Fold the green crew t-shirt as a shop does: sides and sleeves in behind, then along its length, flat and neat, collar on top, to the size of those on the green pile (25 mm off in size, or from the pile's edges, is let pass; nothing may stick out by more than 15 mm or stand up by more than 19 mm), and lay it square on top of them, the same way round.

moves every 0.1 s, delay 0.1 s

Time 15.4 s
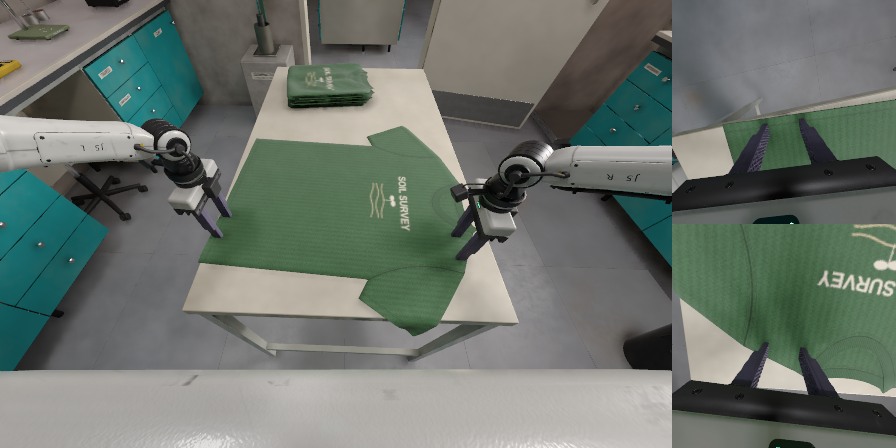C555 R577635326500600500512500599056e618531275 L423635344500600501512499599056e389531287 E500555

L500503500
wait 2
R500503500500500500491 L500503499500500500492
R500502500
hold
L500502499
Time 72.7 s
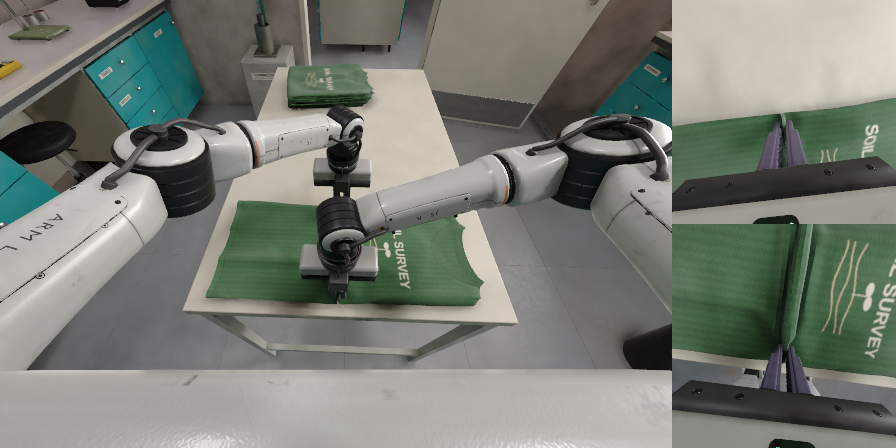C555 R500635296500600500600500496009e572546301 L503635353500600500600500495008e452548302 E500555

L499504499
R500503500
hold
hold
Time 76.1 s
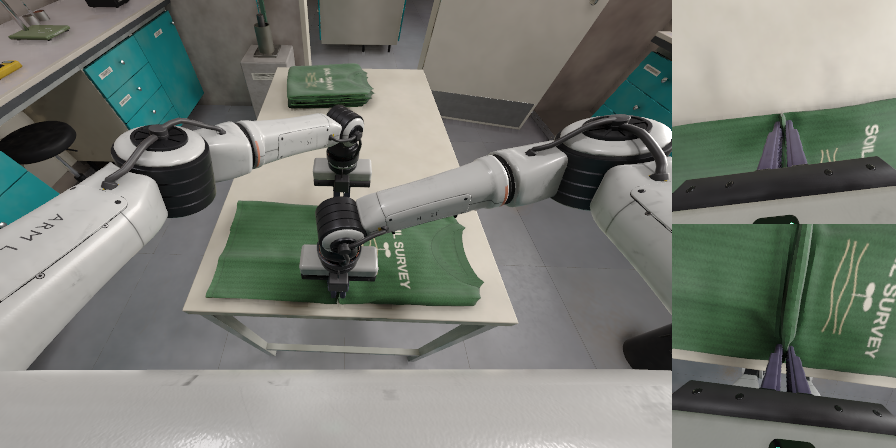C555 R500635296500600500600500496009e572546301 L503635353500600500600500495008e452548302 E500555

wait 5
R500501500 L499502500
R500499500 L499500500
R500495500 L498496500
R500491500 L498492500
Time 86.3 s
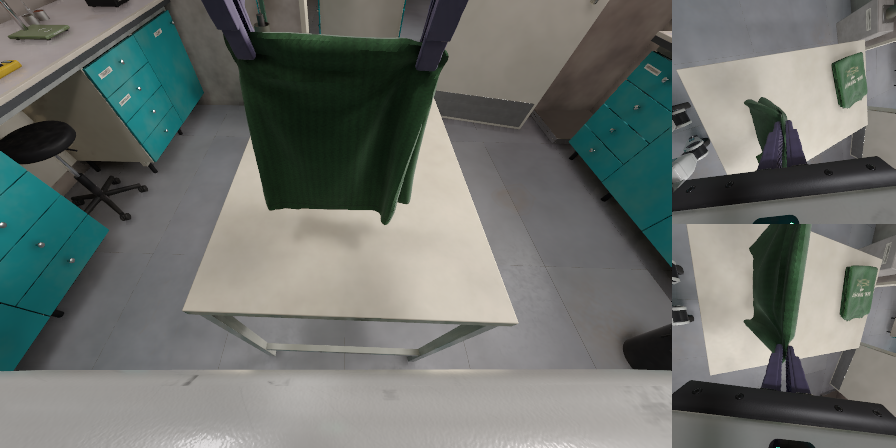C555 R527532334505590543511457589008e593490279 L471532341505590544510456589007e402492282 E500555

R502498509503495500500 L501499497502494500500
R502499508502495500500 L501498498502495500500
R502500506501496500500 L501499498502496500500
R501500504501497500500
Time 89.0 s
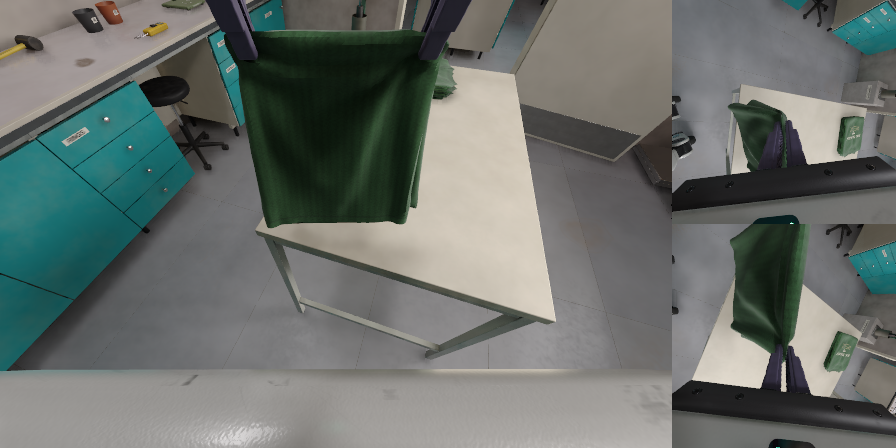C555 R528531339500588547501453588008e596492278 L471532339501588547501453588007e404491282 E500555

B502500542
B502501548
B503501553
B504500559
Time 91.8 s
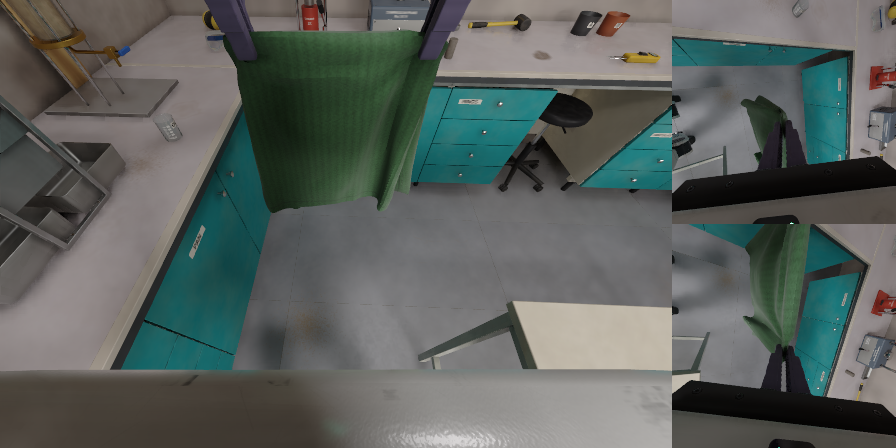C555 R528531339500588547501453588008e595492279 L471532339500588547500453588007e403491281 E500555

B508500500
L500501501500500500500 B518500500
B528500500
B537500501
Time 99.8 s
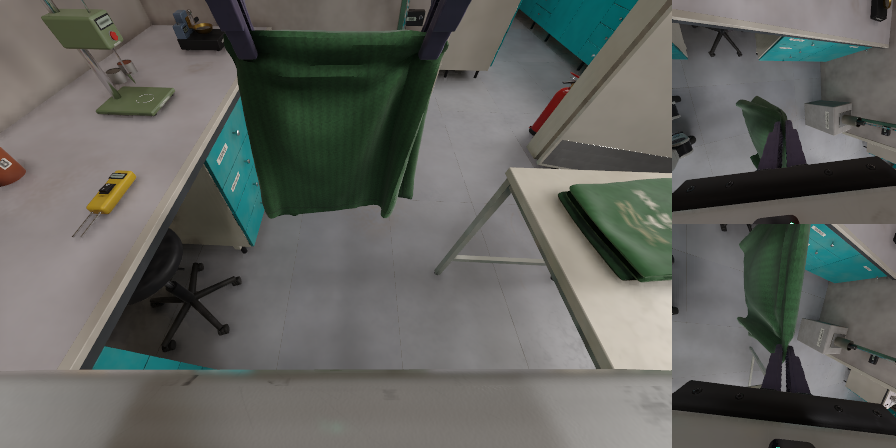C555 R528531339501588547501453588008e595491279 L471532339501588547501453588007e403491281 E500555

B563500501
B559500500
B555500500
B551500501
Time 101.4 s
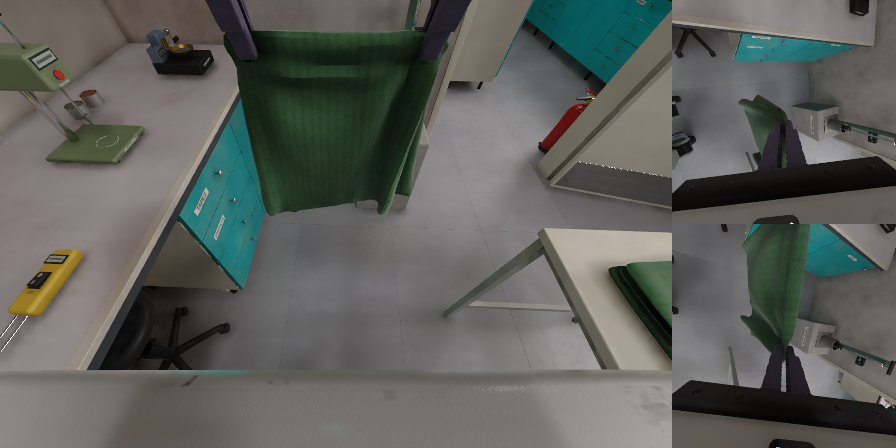C555 R528531339501588548501452588008e595491279 L471531339501588547501453588007e403491282 E500555

L501500501 B510500468
R501499499 B512500462
L501500500 B514499457
B516499451
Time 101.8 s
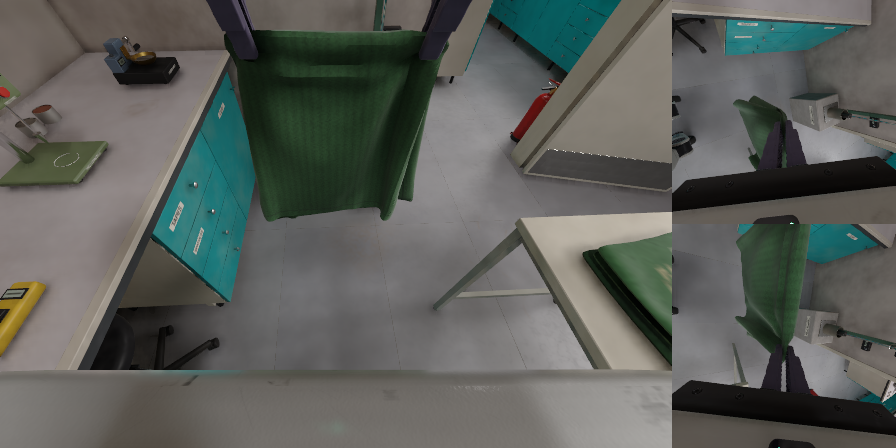C555 R529531339501588548501452588008e595491279 L472531339501588547501453588007e403491282 E500555

B518499445
R501500500 L501500500 B519499440
B520499436
B521499432
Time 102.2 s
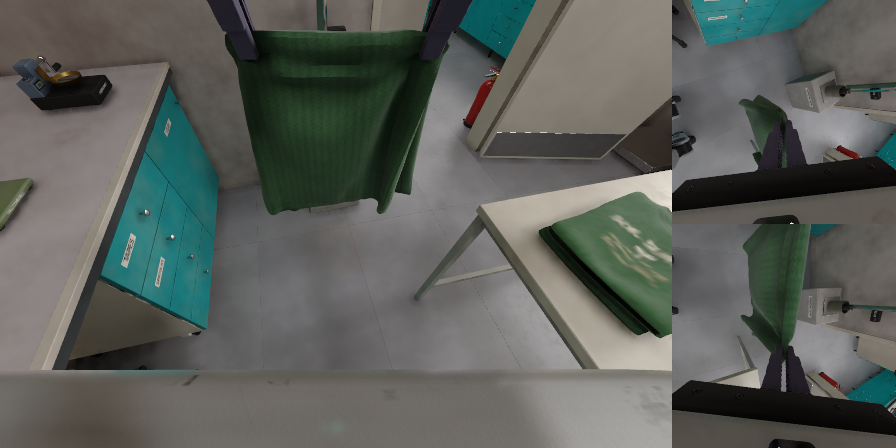C555 R529531339501588548501452588008e595491279 L472532339501588547501453588007e403491282 E500555

B522499428
B523498425
B525498422
B525498420
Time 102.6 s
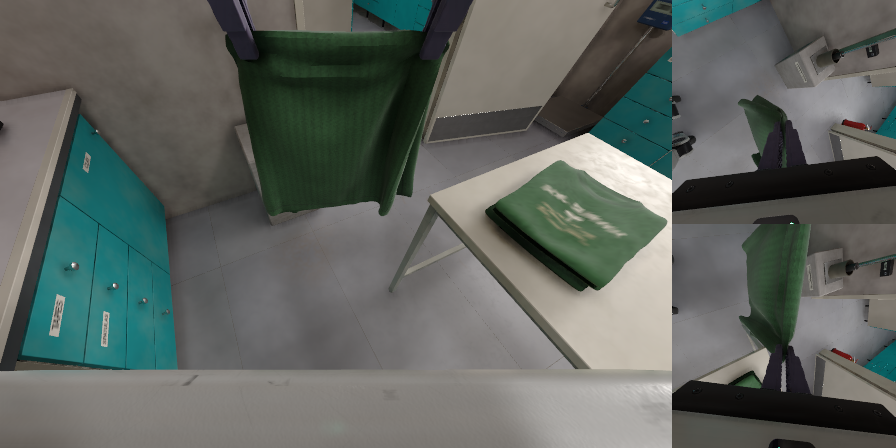C555 R529531339501588548501452588008e596491279 L472531340501588547501453588007e403491282 E500555

R501500500 L501500500 B525498419
B525498419
B526498419
B526498419
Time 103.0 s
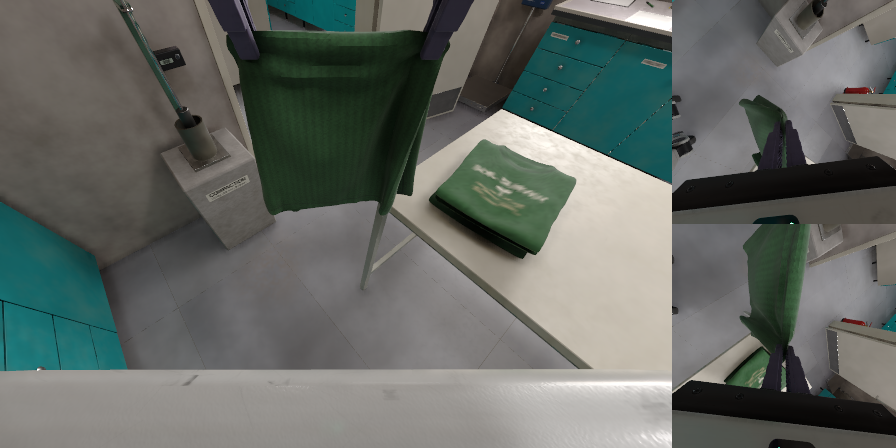C555 R529531339501588548501452588008e596491279 L472532339501588547501453588007e404491282 E500555

B525498420
B524498421
B524499423
B523499426
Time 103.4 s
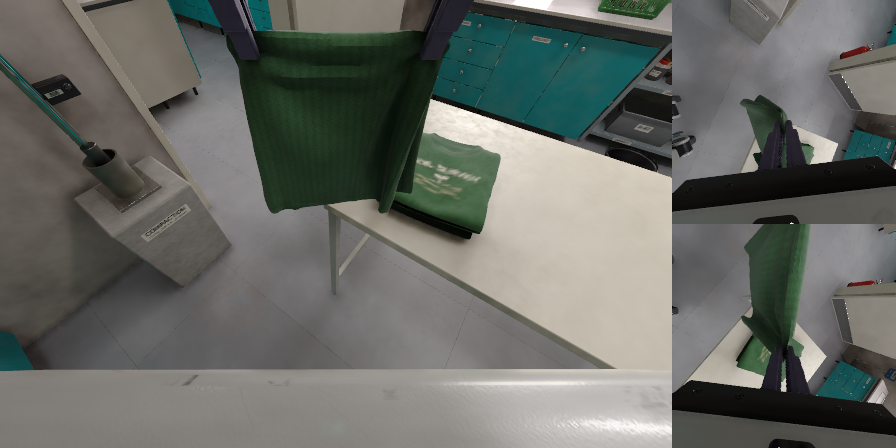C555 R529531339501588548501452588008e595491279 L472532339501588547501453588007e403491282 E500555

B522499430
B521499434
B520499438
B518499442
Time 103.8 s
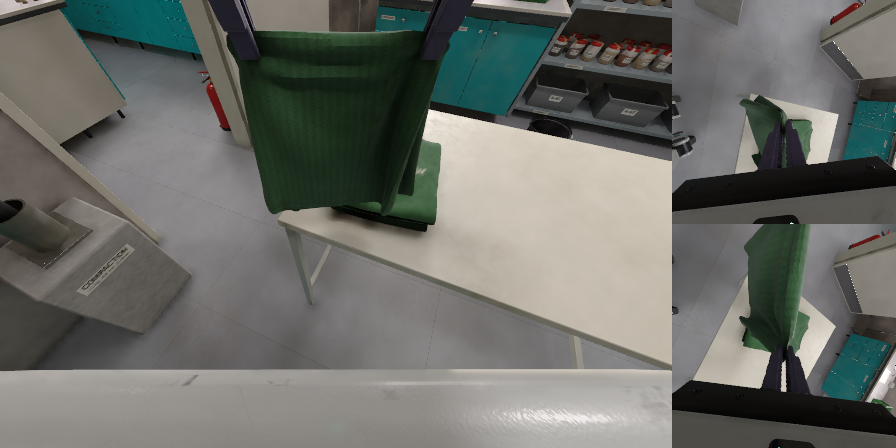C555 R529531339501588547501453588008e596491279 L472532339501588547501453588007e404491282 E500555

B516499448
R499499499 L499499499 B514499454
B513499459
B511500465
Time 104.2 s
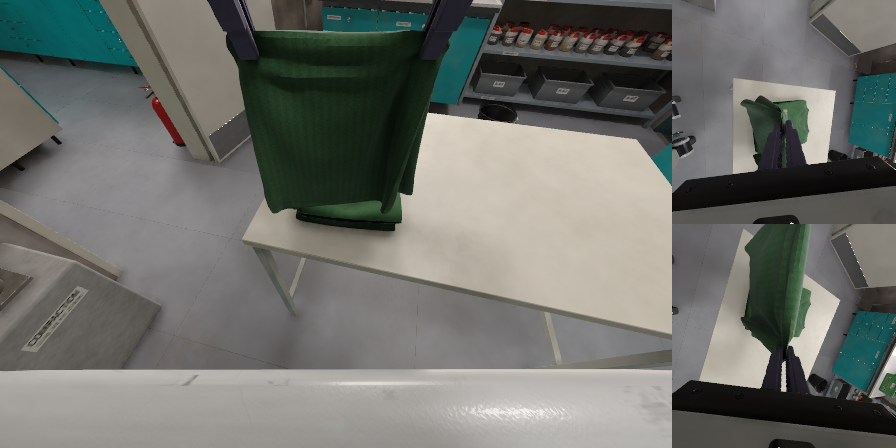C555 R529531339501588547501453588008e595491279 L472531339501588547501453588007e403491282 E500555

R500500500 B509500472
B507500479
B504500486
R499500500 L499500500 B502500493
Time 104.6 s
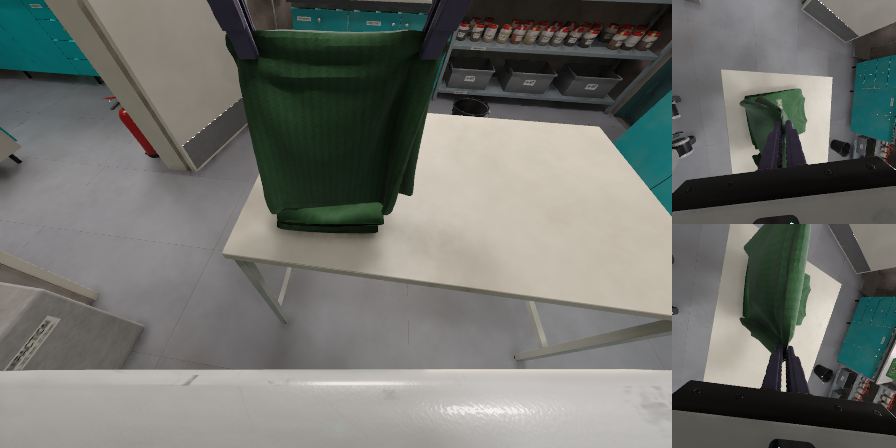C555 R529531339501588547501453588008e595491279 L472531339501588547501453588007e403491281 E500555

hold
hold
hold
hold
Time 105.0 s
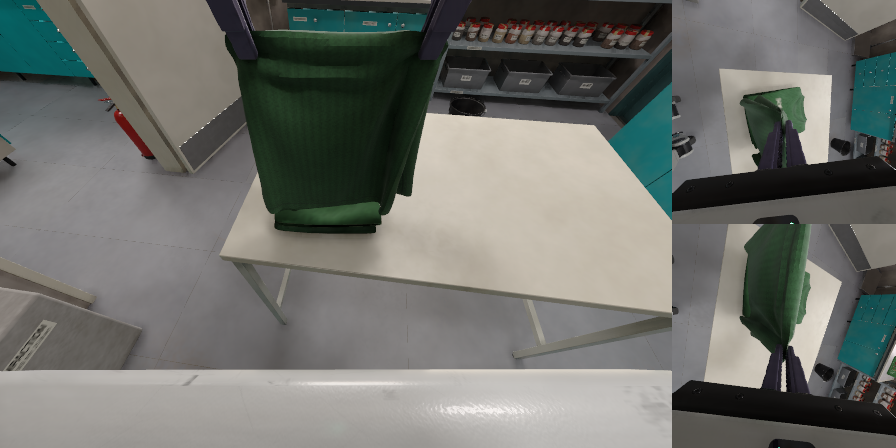C555 R528531339501588547501453588008e595491279 L472532340501588547501453588007e403491281 E500555

hold
hold
hold
hold
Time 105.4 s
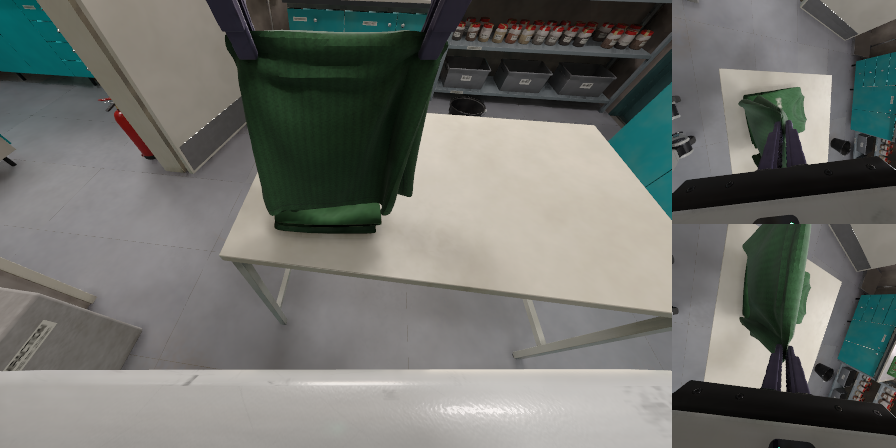C555 R528531339501588547501453588008e595491279 L472532339501588547501453588007e403491281 E500555

hold
hold
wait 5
B508500500
B523500500
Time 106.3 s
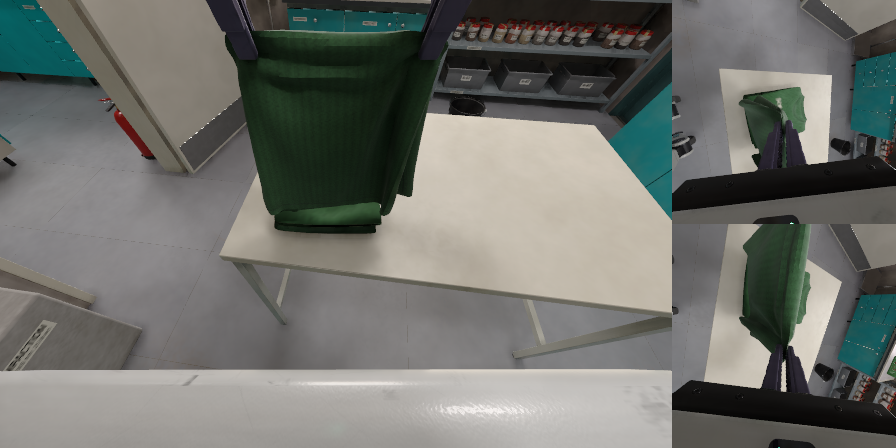C555 R528531339501588548501452588008e595491280 L472531340501588548501452588007e403491282 E500555

B538500500
B547500500
B548500500
B541500500
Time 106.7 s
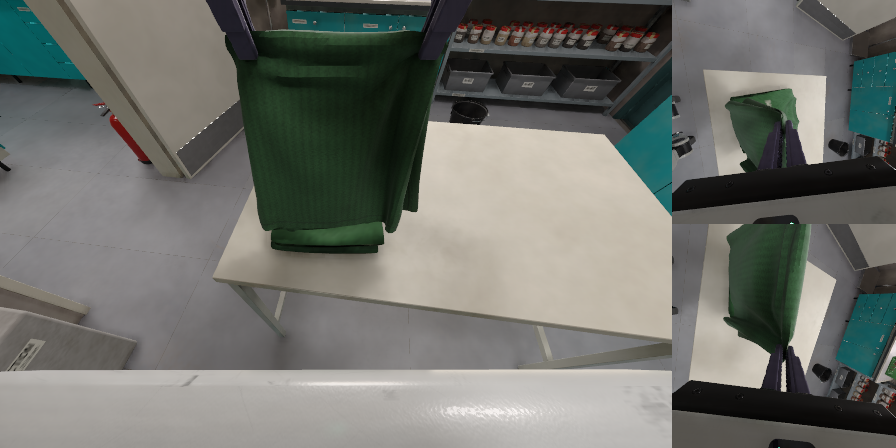C555 R528532339501588547502453588008e595491278 L472532339501588547501453588007e403491281 E500555

B528500500
B511500500
hold
hold
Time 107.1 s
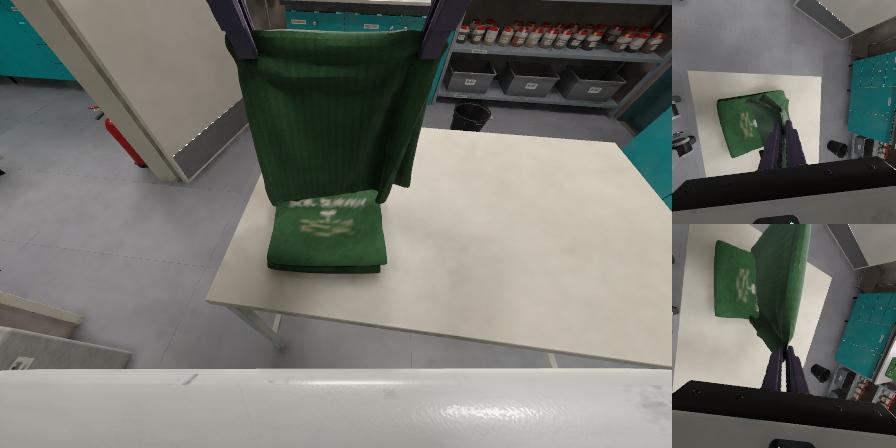C555 R528531339501588547501453588008e595491279 L472532340501588547501453588007e403491281 E500555

hold
hold
hold
hold
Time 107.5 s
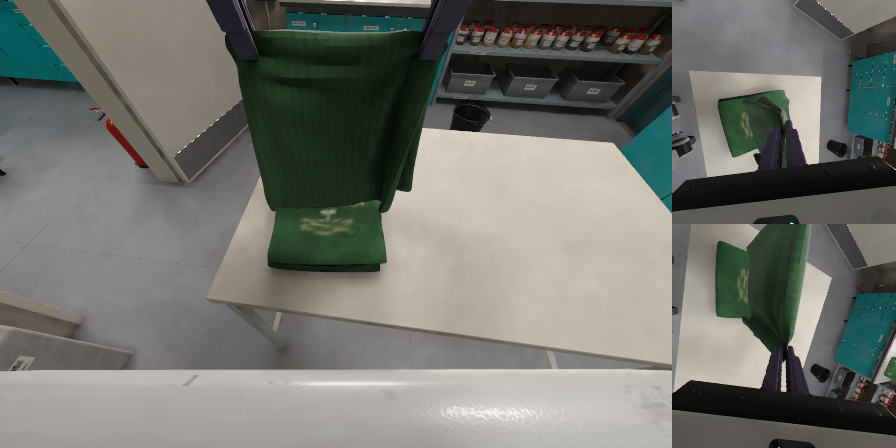C555 R528531339501588547501453588008e595491279 L472532339501588547501453588007e403491281 E500555

hold
hold
hold
hold
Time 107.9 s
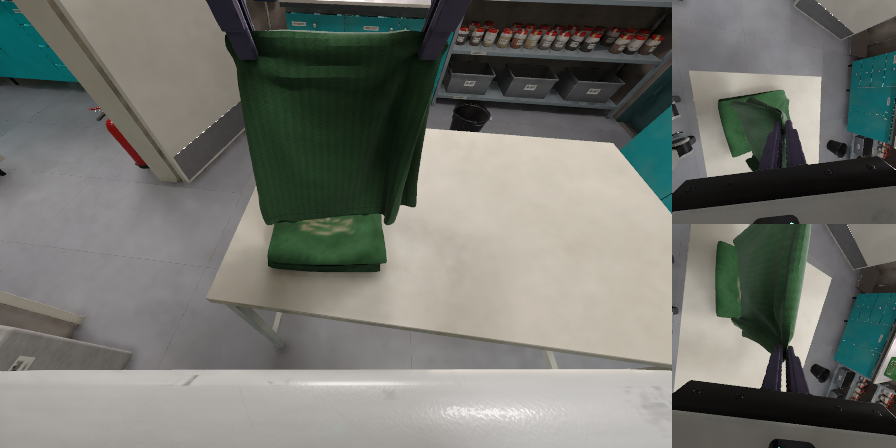C555 R528531339501588547501453588008e595491279 L472532339501588547501453588007e403491281 E500555

hold
hold
hold
hold
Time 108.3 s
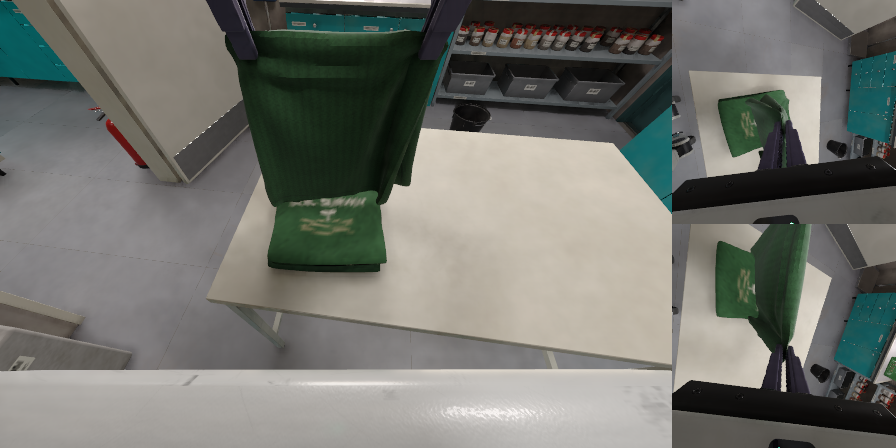C555 R528531339501588547501453588008e595491279 L472532340501588547501453588007e403491281 E500555

hold
hold
hold
hold
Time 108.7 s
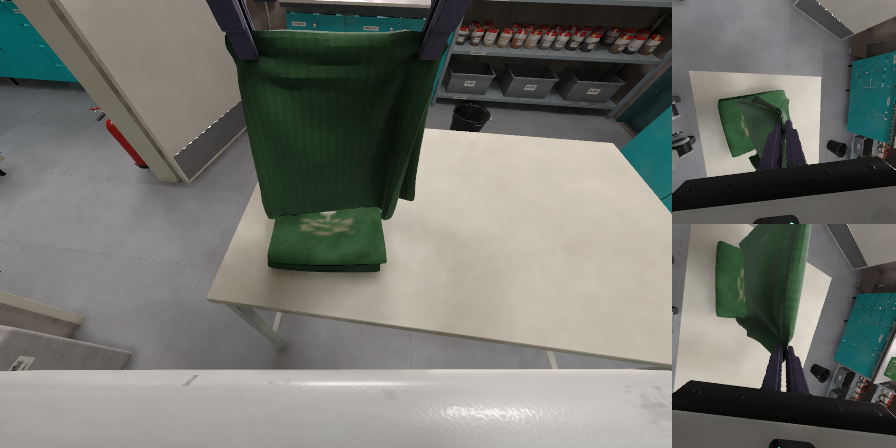C555 R528531339501588547501453588008e595491279 L472532339501588547501453588007e403491281 E500555

hold
hold
hold
hold
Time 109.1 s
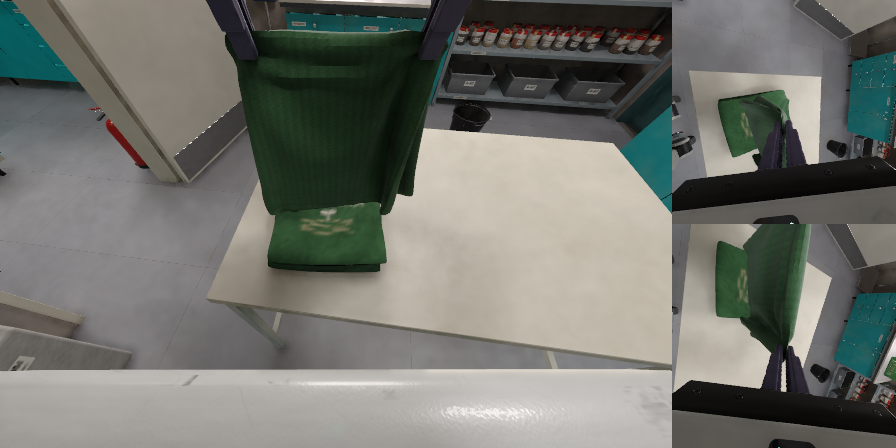C555 R528531339501588547501453588008e595491279 L472532339501588547501453588007e403491281 E500555

hold
hold
hold
hold
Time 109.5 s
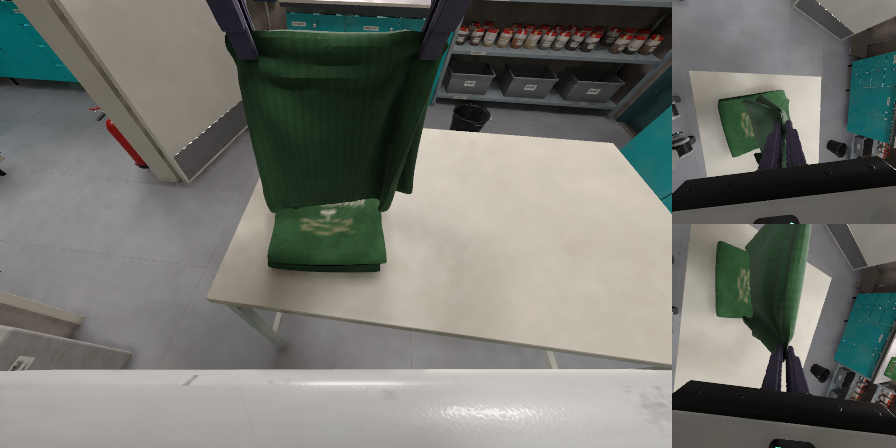C555 R528531339501588547501453588008e595491279 L472532340501588547501453588007e403491281 E500555

hold
hold
hold
hold
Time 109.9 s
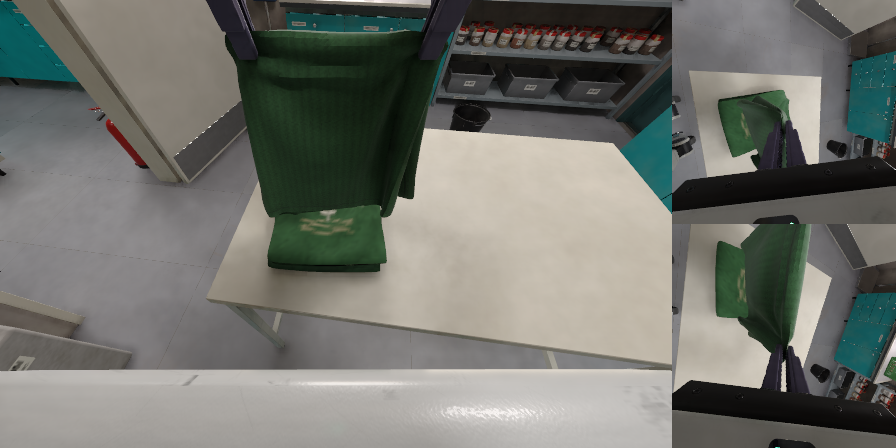C555 R528531339501588547501453588008e595491279 L472532339501588547501453588007e403491281 E500555

hold
hold
R500500501 L500500501
R500500503 L499500503
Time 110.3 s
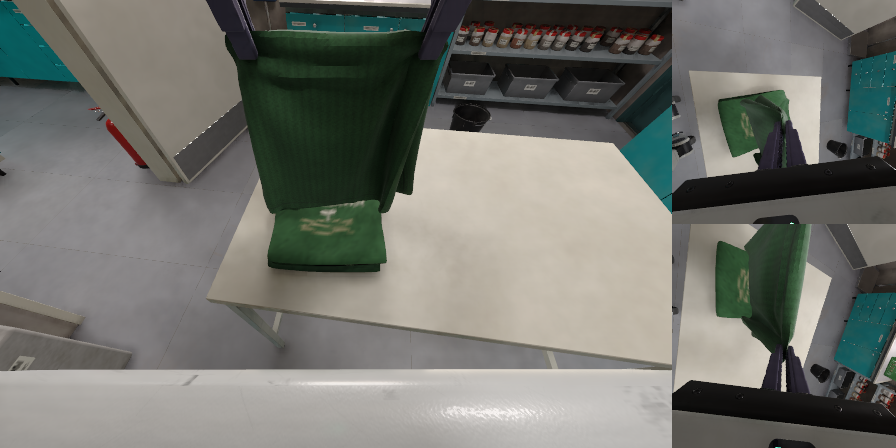C555 R528531339501588548501452588008e595491279 L472532340501588547501453588007e403491282 E500555

R500500506 L499500506
R499500508 L499500508
R499500510 L499500510
R499500512501500500500 L499499512501501501500
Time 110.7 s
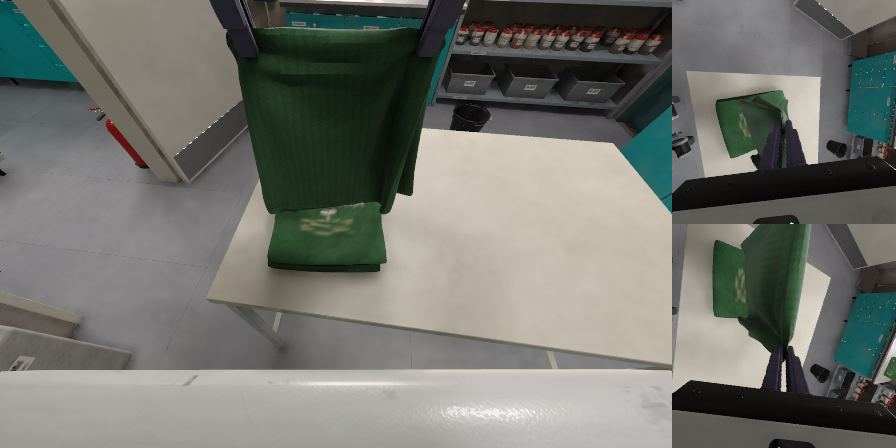C555 R528531342501588547501453588008e594492280 L471532343501588547501453588007e404492283 E500555

R499500514 L499499514
R499500516502500500500 L499500516502500500500
R499500518 L499501519
R498500520502501500500 L498500521502501500500
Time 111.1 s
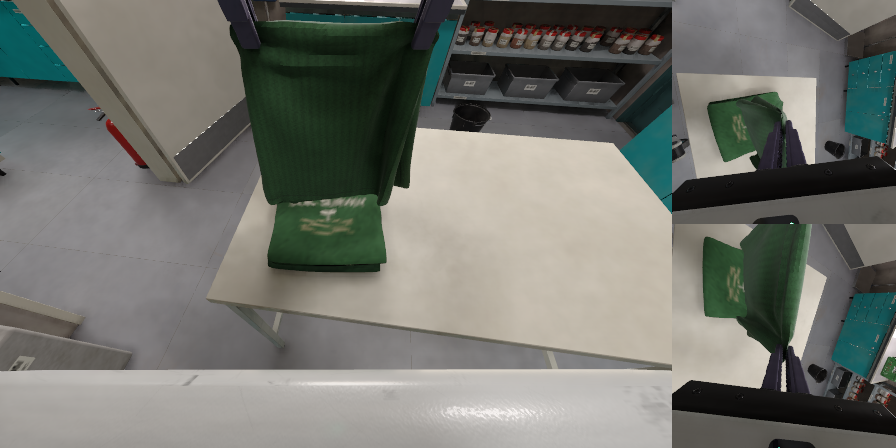C555 R528532349501587549501451587008e591493282 L471532350501587549502451587007e406493285 E500555

R498500522 L498500523502501500500
R498500523502500500500 L498500524502500500500
R498500524502500500500 L498500524502500500500
R498500524502501500500 L498499524502501500500
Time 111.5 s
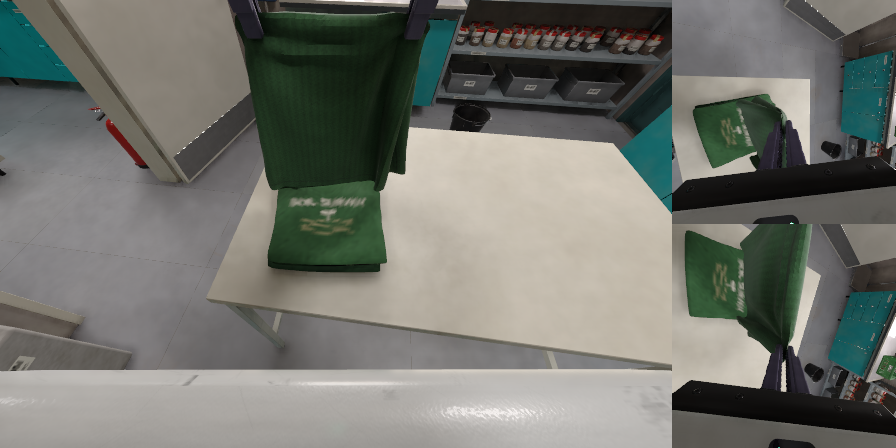C555 R527532360501586551502449586008e587494286 L470532361501586551502449586007e409495287 E500555

R498500524503501500500 L498499525502501500500
R498500524 L498500525503500500500
R498500524502500501500 L498500525
R498499524 L498500524502500500500
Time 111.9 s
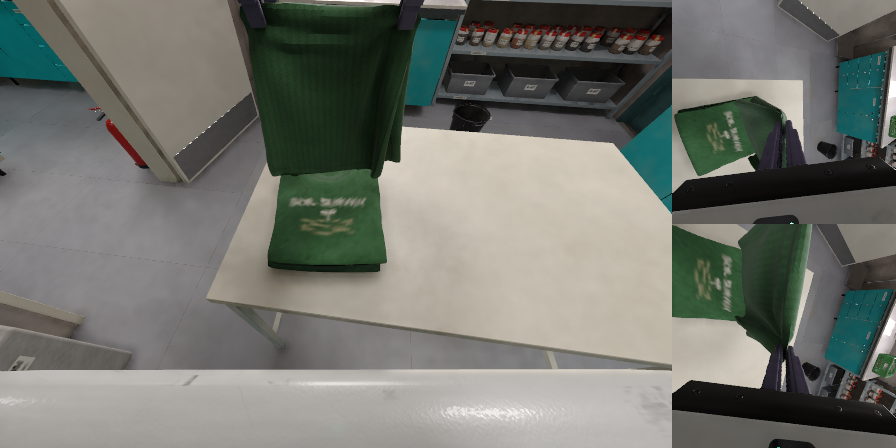C555 R526532370501585553502447585008e581496289 L469532372501585553502447585007e413496290 E500555

R499500524502500500500 L498500524502501500500
R497500524503500500500 L498500524503501500500
R497500524503501500500 L498500525
R498500524503501500500 L498500524502500500500
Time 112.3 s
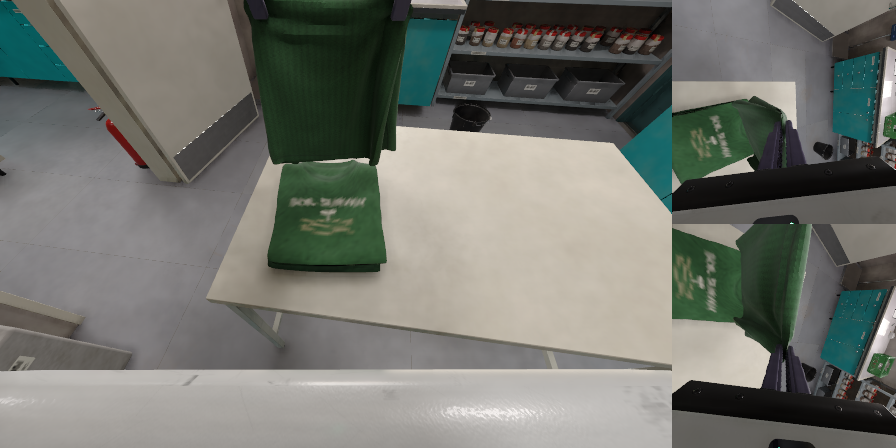C555 R526532380501584555503445584008e576497291 L469532382502584555503445584007e417498292 E500555

R498500523 L498499523503500500500
R499499521502500500500 L499499522
R498499519502500500500 L499499519
R499499517502500500500 L499499517502501500500
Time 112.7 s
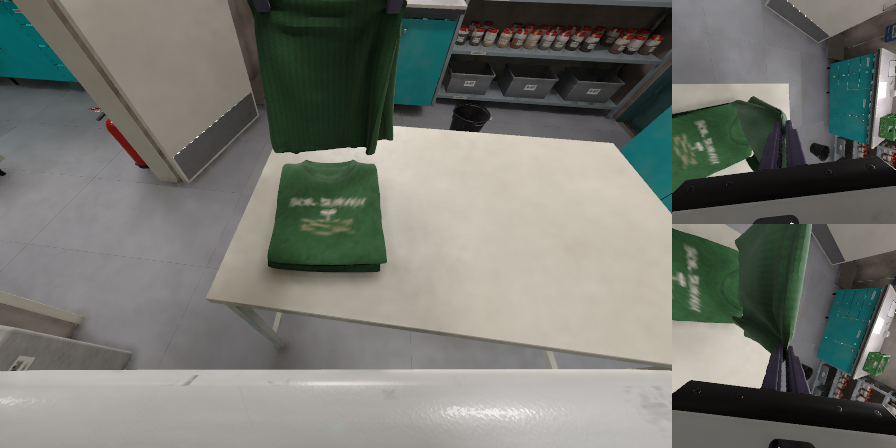C555 R525532391502582557503443582008e566500295 L468532393502583556503444583007e426501296 E500555

R499499514 L499500515
R498499512502501500500 L499500513502500500500
R499500511 L499499510
R500500508 L499499508
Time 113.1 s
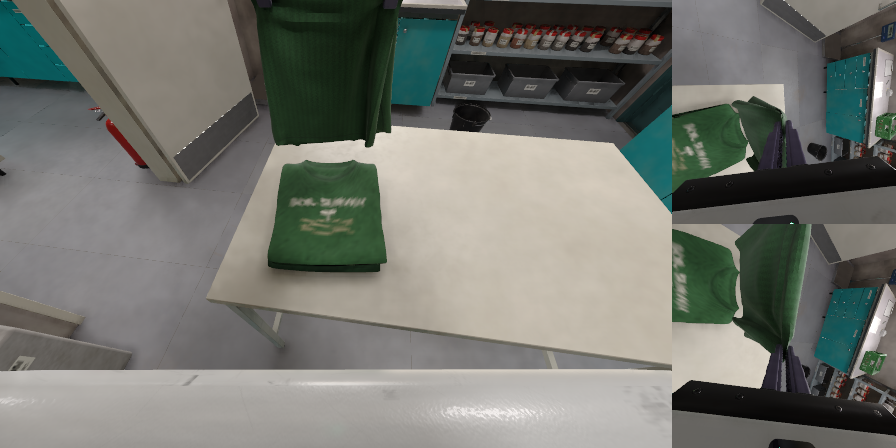C555 R524532396502581558503442581008e559502296 L467532398503581558503442581007e431502297 E500555

R499499506501500500500 L500499506
R499499504 L500500504501500501500
hold
L500500501
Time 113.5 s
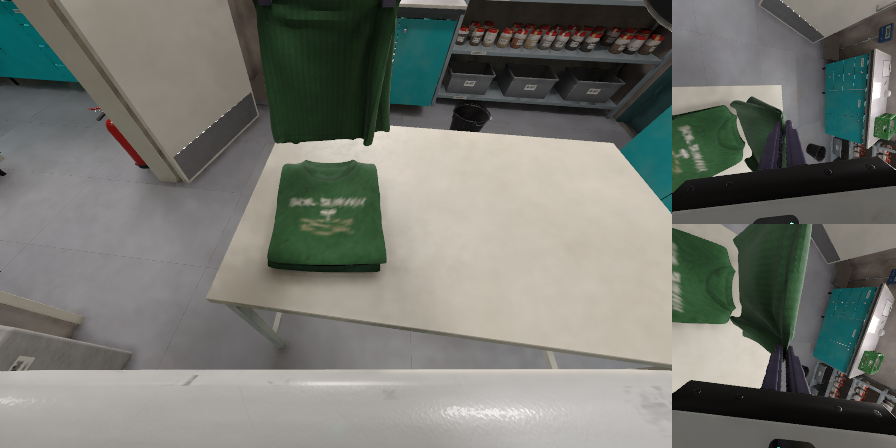C555 R524532398502581558503442581008e557502296 L467532400502581559503441581007e434503298 E500555

hold
hold
hold
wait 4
R500500499 L500499498
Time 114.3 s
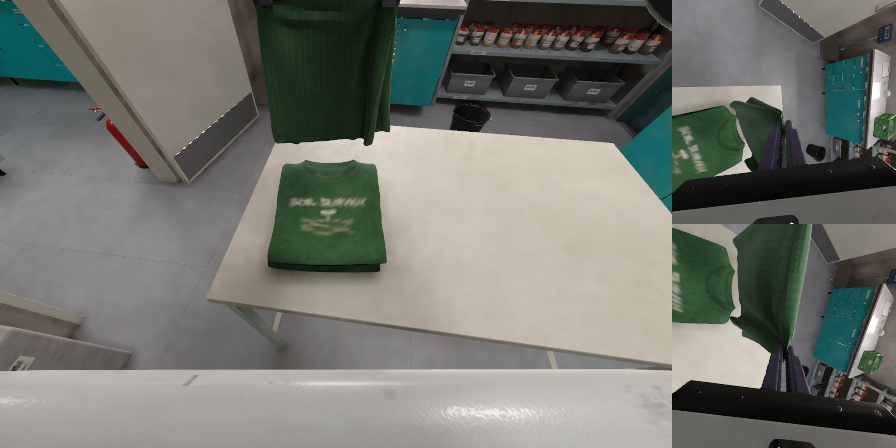C555 R524532398502581559503441581008e557502296 L467532401502581559503441581007e434503298 E500555

R500499497 L500499496500501499500
R500499494 L499500494499501499500
R500499492499500500500 L499500492499500500500
R501500490 L500499490499500500500
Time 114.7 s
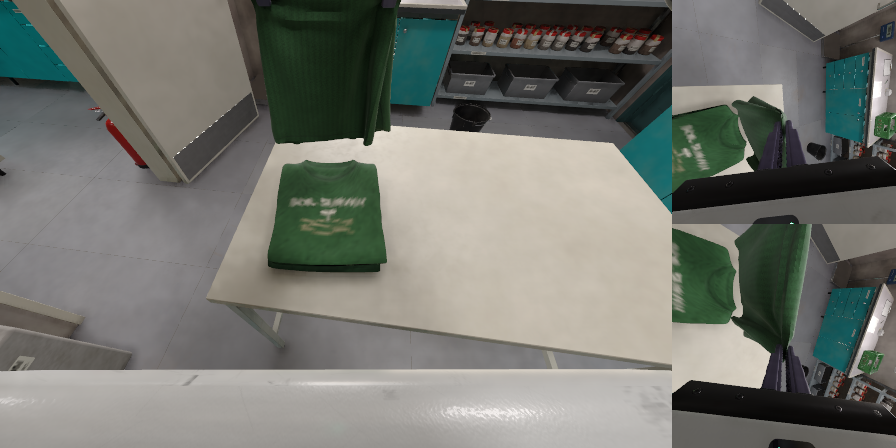C555 R524532396502581558503442581008e560501296 L467532398503581558503442581007e430502297 E500555

R500500488498500500500 L500499488498500500500
R500500486497501500500 L500499486497500500500
R499500485497500500500 L500500485
R500500483497500500500 L499500483497500500500
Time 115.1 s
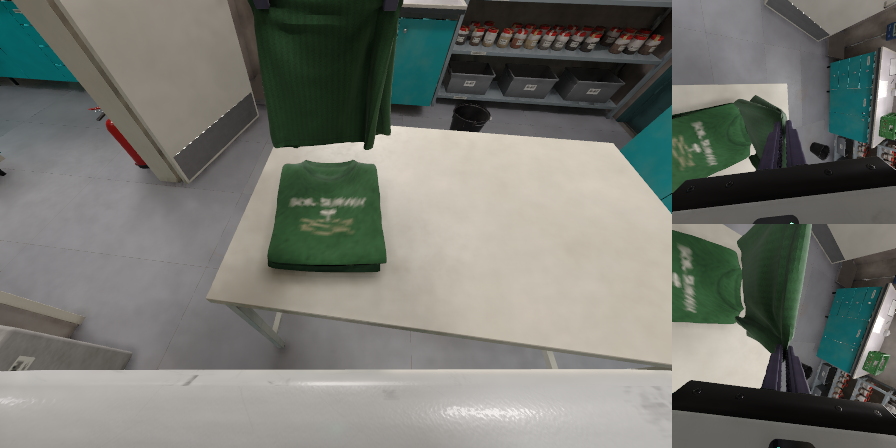C555 R524532390503583555503445583008e564500295 L467532392503583556503444583007e425501296 E500555

R499499480497500501500 L499500480496500500500
R500499478496500501500 L499499478496500501500
R500500477495500500500 L500499477496500501500
R499500475494500500500 L500500475495500500500
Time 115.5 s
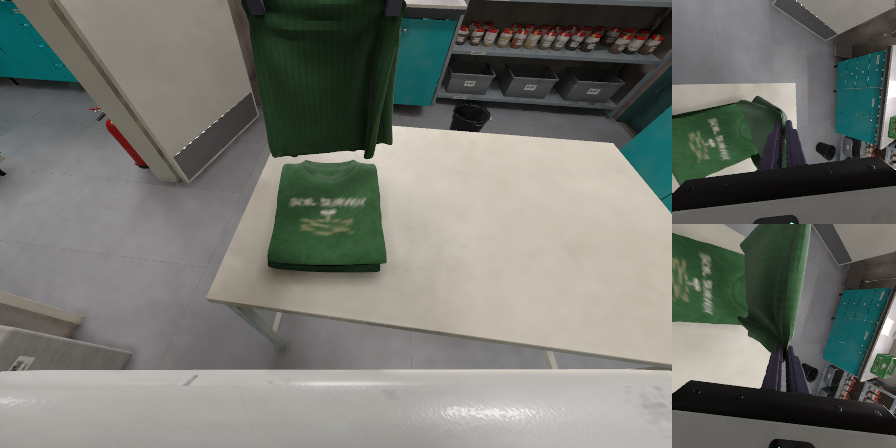C555 R524532382502586552503448586008e569498294 L467532384502586551503448586007e421499294 E500555

R499500474494500500500 L499500473494500500500e491493494
R499499473494500500500e508492494 L499499473493501500500e492492493
R499500472493500500500 L499499472493501500500
R500500472493500500500 L499500472493500500500
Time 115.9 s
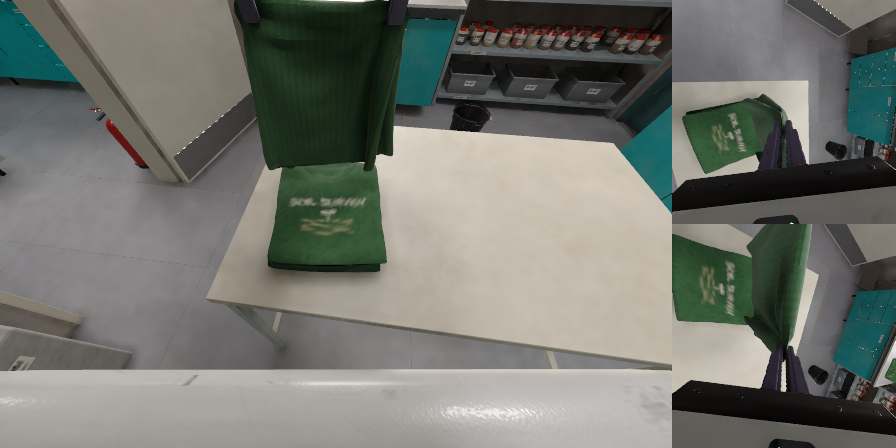C555 R523532370502590544503456590008e573496292 L466532372502590544504456590007e417497292 E500555

R499500473493500501500 L499500473493500500500
R500500473492501501500 L499500473492500501500
R500500473492500500500 L500500473492500501500
R499500473492500500500 L500500473492500500500
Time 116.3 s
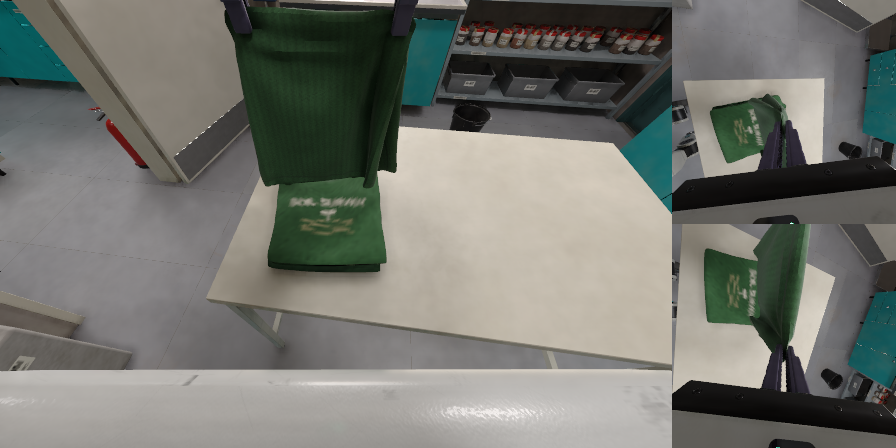C555 R523532357501594533504467594008e577494289 L466532359501594533504467594007e413495289 E500555

R499500473492500500500 L499500473492500500500
R499500473492500500500 L499500473492500500500
R500500473492500500500 L499500473491500500500
R500500473491500500500 L499500473491500501500
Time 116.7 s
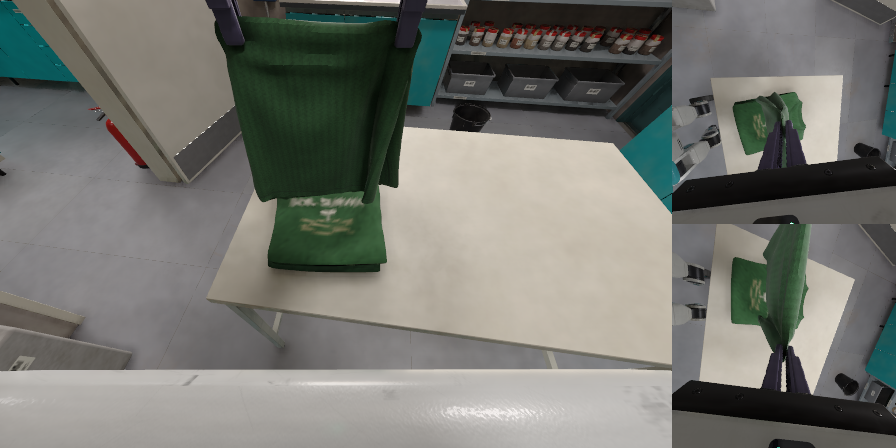C555 R522532345501598522504478597007e578493288 L465532347501598521504479598007e411494288 E500555

R499500474491500500500e501494495 L499500474491500501500e499493495
R499500474491500500500e501489492 L499500474491500500500e498489492
R500499473491500500500e501489492 L499499473491500500500e498489491
R500500474491500501500e501491493 L499500474491500500500e499490492
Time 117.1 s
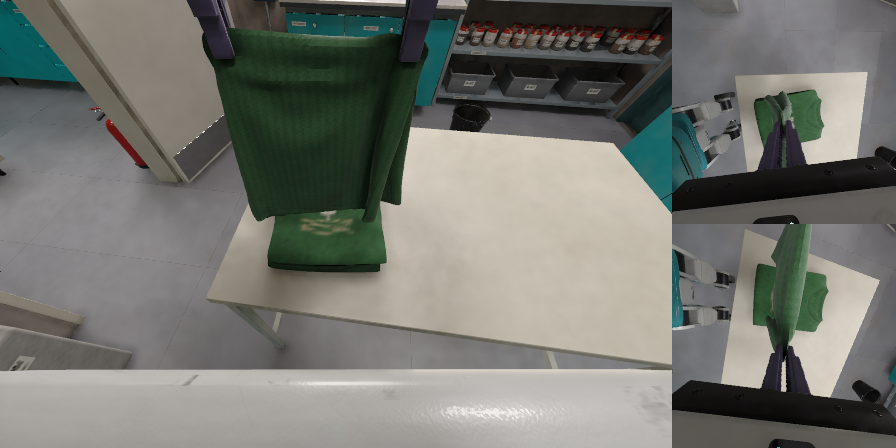C555 R522532333501600509504491600007e579489286 L465532335501600508504492600007e410490285 E500555

R499501475490500501500e501495495 L500501474491500500500e499491493
R499500474490500500500e500495496 L500501474490500500500e500491493
R499501474490500500500e500494496 L499500474489500500500e500494496
R500501474489500500500e501497498 L499501474489500501500e501496497
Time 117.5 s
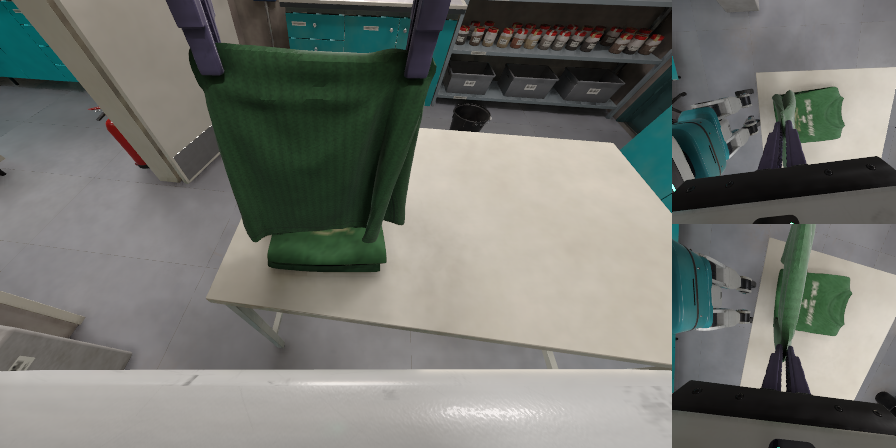C555 R521532321500600495504505600007e580487283 L464532323500600494504506600007e409487282 E500555

R500502475489500500500e501501501 L499502475489500501500e501495496
R499502476489500501500e501504502 L500502476489500500500e500497498
R499502476488500501500 L499501476489500500500e499501500
R499502477489500500500 L499502477489500500500e499503502
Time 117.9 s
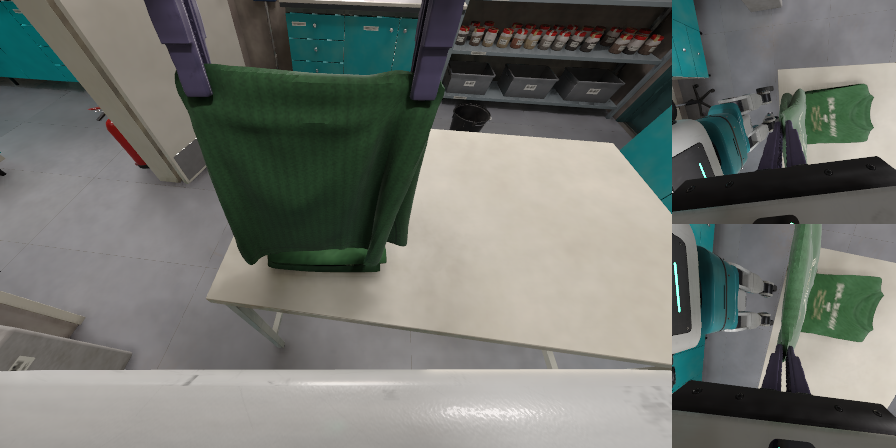C555 R521533310499597478503522597007e581488284 L464533312499598478504522597007e409486280 E500555

R500502479490500500500 L499502479489500500500
R500502481490500500500 L499502481490500500500
R500502483491500500500 L500502483491500500500
R500501485492500500500 L500502485492500500500
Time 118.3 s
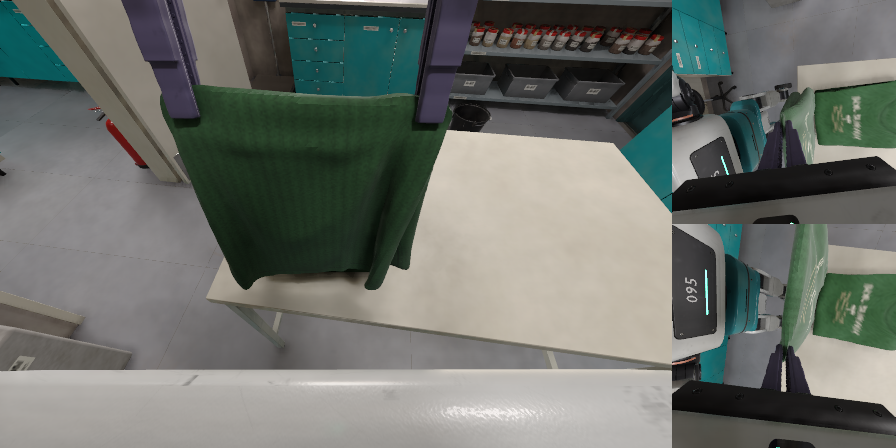C555 R521534302499594465503535594007e581489285 L464534304499594465504535594007e408487281 E500555

R500501486492500500500 L500501486492500501500
R499501487493500500500 L500500487493500501500
R500501490494500500500 L500501490494500500500
R500501492495500501500 L499501492495500500500
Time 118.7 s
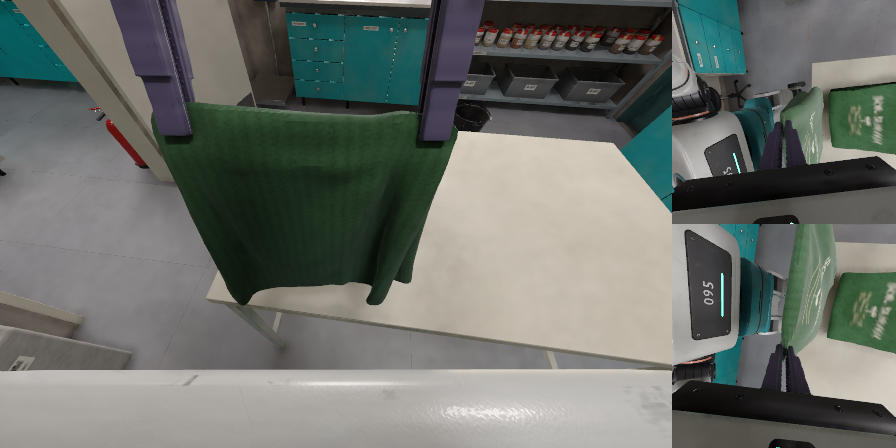C555 R520535296499589455503545589007e582492286 L463534298499589454503546589007e407489282 E500555

R500501493496500500500 L499501493496500500500
R500500494497500500500 L500500494497500500500
R499500496498500500500 L500500496497500500500
L500500498
